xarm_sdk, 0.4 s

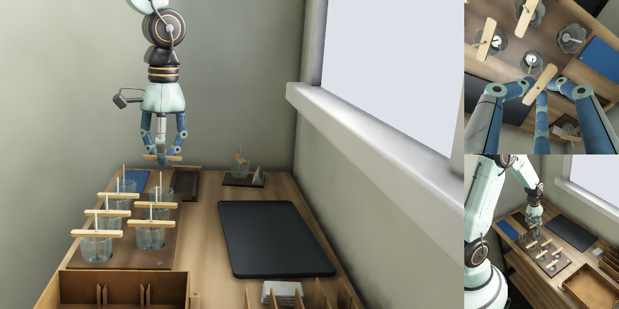R 396 117 127, 0 1 -100, 1 100 1, 17, tips 0 -20 148, 13 9 147, -11 7 148. Base. Camera 475 -847 390, 6 96 -26, 100 -5 4
arm.set_servo_cartesian([396.1, 116.6, 127.2, 179.6, -0.2, 179.5])
arm.set_gripper_position(100)
arm.move_thumb(0.0, -19.8, 147.6)
arm.move_index(13.1, 8.8, 147.3)
arm.move_middle(-11.4, 7.2, 147.9)
base.move(0.0, 0.0, 0.0)

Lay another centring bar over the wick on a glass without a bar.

arm.set_servo_cartesian([394.3, 103.0, 128.1, 180.0, -0.3, 179.9])
arm.set_gripper_position(11)
arm.move_thumb(0.0, -15.4, 146.1)
arm.move_index(12.6, 7.0, 146.9)
arm.move_middle(-10.9, 4.3, 147.1)
